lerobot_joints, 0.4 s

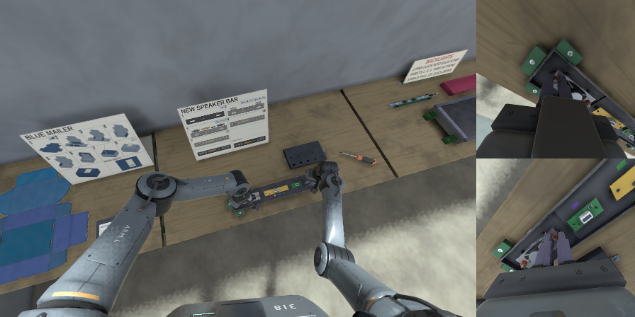R joints 5 5 22 72 -13 -78 11, 425 -403 36, 0 1 -100, 34 94 1, 13. L joints 57 -1 -117 66 -54 -21 -160, 348 -20 35, 0 0 -100, 66 -75 0, 13. Torso joints 637. Base. Head -4 68. Camera 217 -4 945, 37 -3 -93, -7 -100 0
{"right_j1.pos": 5.3, "right_j2.pos": 4.7, "right_j3.pos": 22.0, "right_j4.pos": 71.8, "right_j5.pos": -13.4, "right_j6.pos": -78.3, "right_j7.pos": 11.0, "right_grip.pos": 14, "left_j1.pos": 57.1, "left_j2.pos": -1.1, "left_j3.pos": -116.6, "left_j4.pos": 66.1, "left_j5.pos": -53.9, "left_j6.pos": -20.5, "left_j7.pos": -160.3, "left_grip.pos": 14, "t1.pos": 637.4, "forward.pos": 0.0, "left.pos": 0.0, "turn_left.pos": 0.0, "pan.pos": -4.0, "tilt.pos": 67.9}

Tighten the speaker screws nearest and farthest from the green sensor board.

{"right_j1.pos": 5.5, "right_j2.pos": 7.4, "right_j3.pos": 21.1, "right_j4.pos": 70.7, "right_j5.pos": -24.8, "right_j6.pos": -77.7, "right_j7.pos": -1.0, "right_grip.pos": 13, "left_j1.pos": 54.3, "left_j2.pos": 0.7, "left_j3.pos": -110.6, "left_j4.pos": 66.0, "left_j5.pos": -56.5, "left_j6.pos": -24.6, "left_j7.pos": -144.1, "left_grip.pos": 14, "t1.pos": 637.6, "forward.pos": 0.0, "left.pos": -0.1, "turn_left.pos": 0.0, "pan.pos": -4.0, "tilt.pos": 67.9}
